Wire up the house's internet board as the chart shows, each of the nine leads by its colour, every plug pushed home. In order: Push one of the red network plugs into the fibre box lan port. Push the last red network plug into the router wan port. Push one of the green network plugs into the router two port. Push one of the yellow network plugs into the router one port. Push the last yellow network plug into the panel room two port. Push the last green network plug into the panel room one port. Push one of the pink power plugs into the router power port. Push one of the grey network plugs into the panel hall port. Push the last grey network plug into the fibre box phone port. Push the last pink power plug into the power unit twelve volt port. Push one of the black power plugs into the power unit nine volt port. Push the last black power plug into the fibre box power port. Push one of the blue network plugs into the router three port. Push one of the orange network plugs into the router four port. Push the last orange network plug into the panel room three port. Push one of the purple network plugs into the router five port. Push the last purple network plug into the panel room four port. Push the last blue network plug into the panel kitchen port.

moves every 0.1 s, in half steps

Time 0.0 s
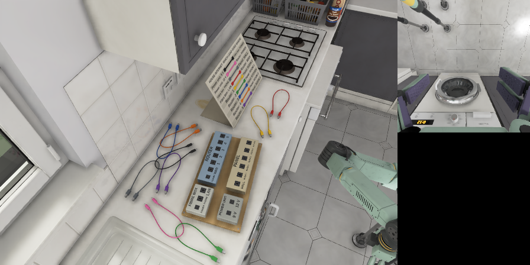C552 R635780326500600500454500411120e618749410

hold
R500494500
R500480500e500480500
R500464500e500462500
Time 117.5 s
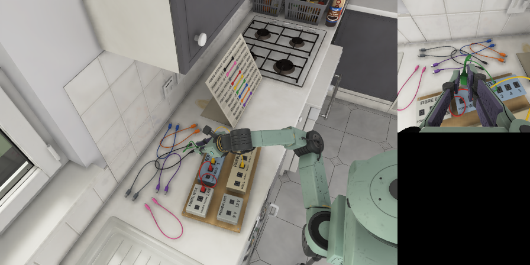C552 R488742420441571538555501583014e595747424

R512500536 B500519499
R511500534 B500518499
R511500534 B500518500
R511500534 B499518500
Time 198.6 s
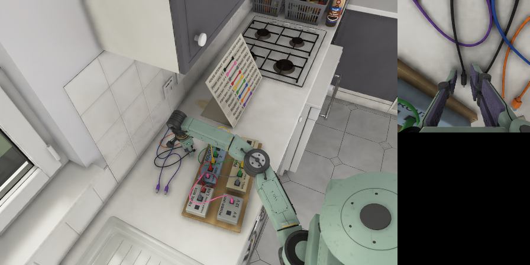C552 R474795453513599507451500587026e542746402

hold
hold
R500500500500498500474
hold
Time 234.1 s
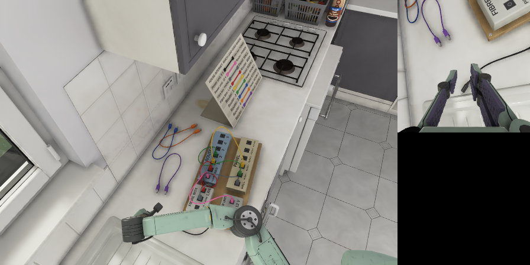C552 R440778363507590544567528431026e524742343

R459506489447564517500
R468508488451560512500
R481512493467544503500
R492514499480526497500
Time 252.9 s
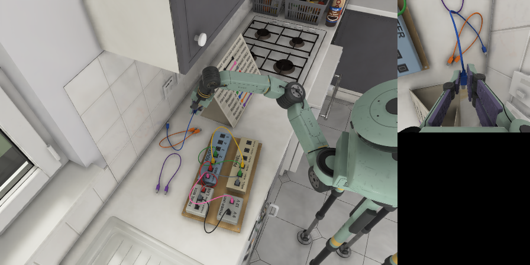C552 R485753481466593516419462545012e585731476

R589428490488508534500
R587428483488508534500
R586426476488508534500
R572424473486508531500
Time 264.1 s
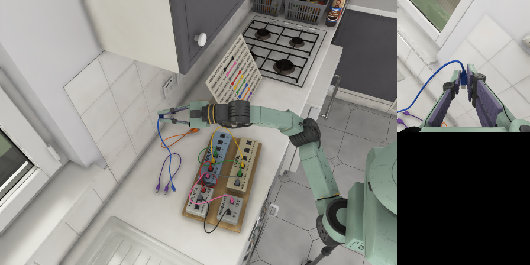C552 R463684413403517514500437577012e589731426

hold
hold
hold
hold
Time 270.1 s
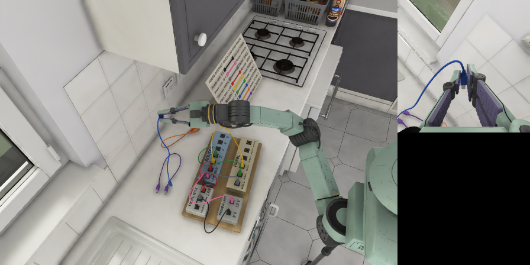C552 R463684413403517514500437577012e589731426

hold
hold
hold
hold
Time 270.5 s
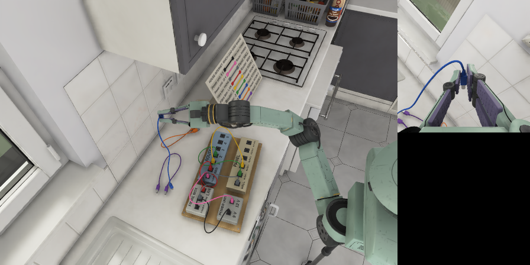C552 R463684413403517514500437577012e589731426

hold
hold
R500512500501502498500
R500526500499504497500
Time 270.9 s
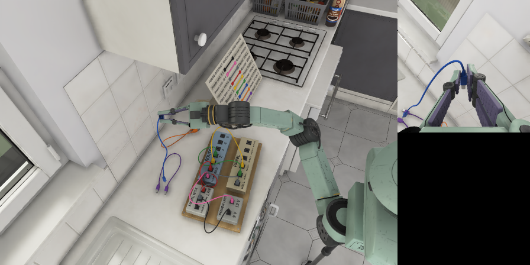C552 R463686413403518515500436577012e589731426

R499546502498506495500
R501564503497508490500
R501582503496510488500
R502588507496512488500
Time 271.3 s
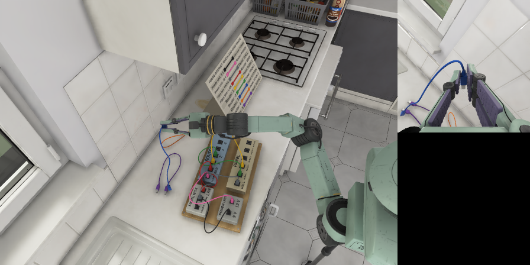C552 R463700413405525521501439579012e591734428

R505588515494512487500
R510590525492512486500
R515584540490510486500
R519580552490510488500
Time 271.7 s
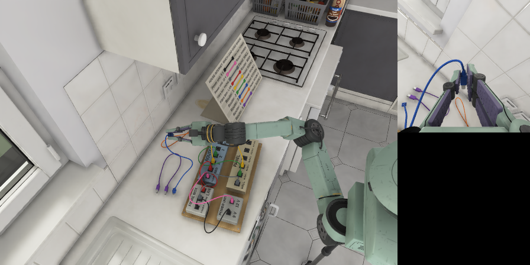C552 R465719420410535526502443582012e595739431

R523576560490510488500
R526578567488510487500
R525576571487508484500
R523576577483510483500
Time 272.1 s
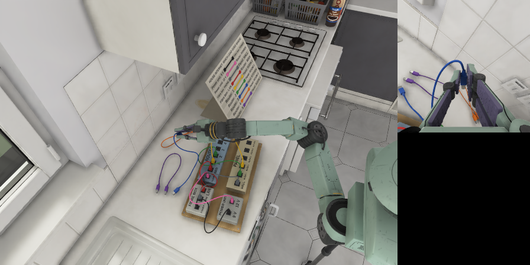C552 R471735434416546529503451587012e601746434

R522572580481510482500
R523568583480508486500
R530560588479508492500
R541554592479512499500
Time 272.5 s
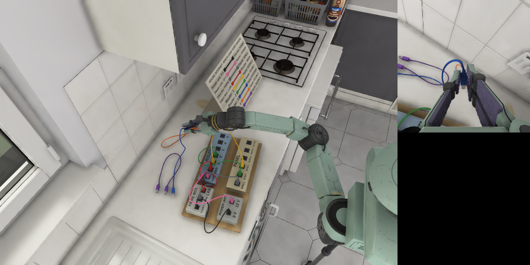C552 R476749452422556526505464593012e605753436

R553542588478514507500
R563532583478516513500
R570530575479518518500
R572530560480518520500
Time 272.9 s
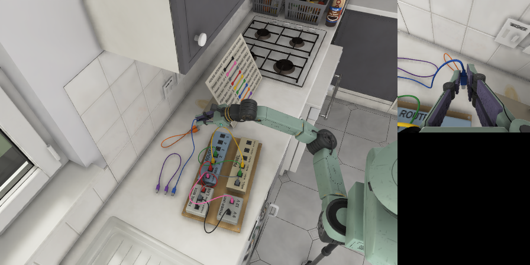C552 R490757469419552527520481596012e617764437

R576532543480516525500
R579532523483512528500
R581534506486510531500
R579538493491508531500
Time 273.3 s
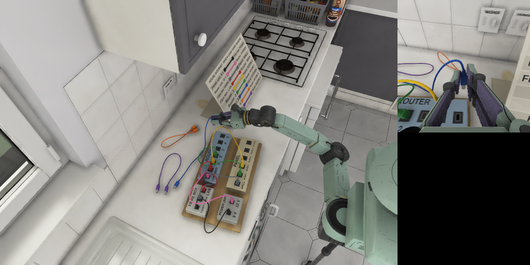C552 R507764473412537530531497595012e634783433

R563548480499504525500
R543556471503500520500
R521550459503498514500
R507538451504498508500
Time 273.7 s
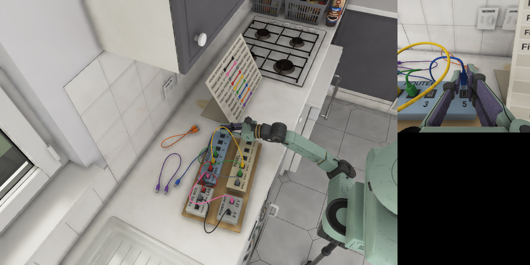C552 R516774466408524531532500595012e645804423

R496522447
R490512445
R485506443
R481502446
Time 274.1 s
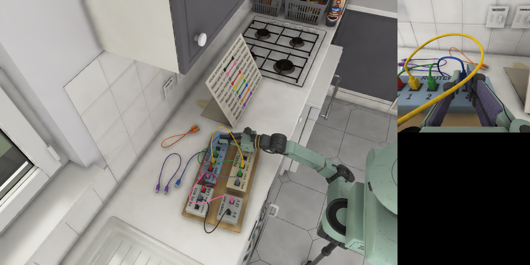C552 R513776454408523531532499595012e645810420

R482502457
R485500471
R491500484
hold
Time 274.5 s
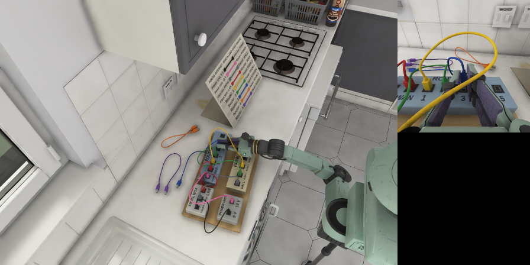C552 R511776449408524531532499595012e642811420

hold
hold
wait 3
R498504499
R498510499
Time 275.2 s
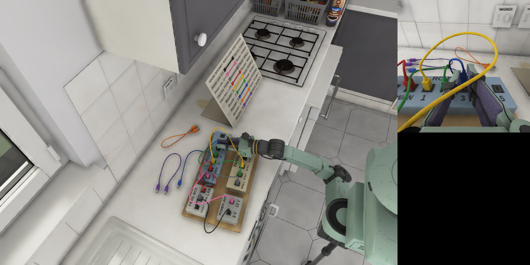C552 R511777449408524531531499595012e642812420

R500514500
R500512500
R500510500
hold
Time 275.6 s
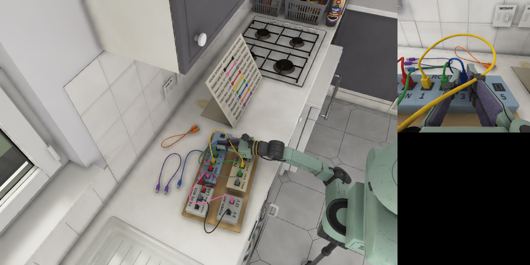C552 R511778449408522531532499595012e642813419

hold
hold
R498514499498502495500
R498522499496502492500
R497528501495500490500
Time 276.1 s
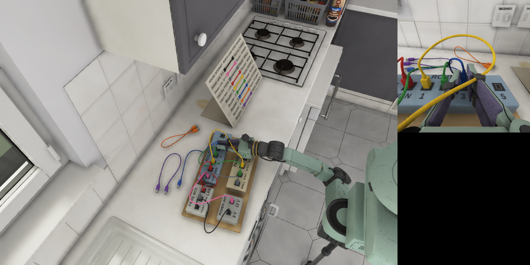C552 R511779449408523532533499595012e642814419

R496528500
R497524501
hold
R497516501
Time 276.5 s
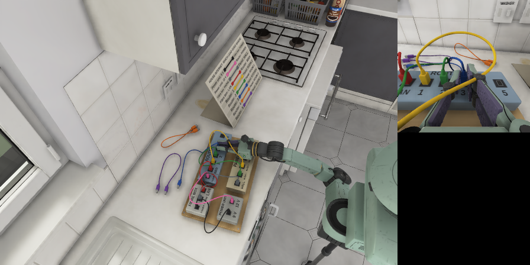C552 R511781449408525531532499595012e642814419

hold
hold
R498508499499500497500
R500502500500500500514
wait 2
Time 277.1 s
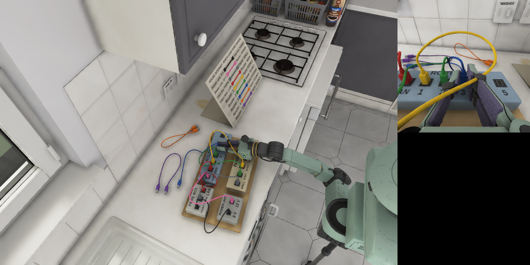C552 R511781449408524531532499595017e642815418

hold
R500498500
hold
R503500499
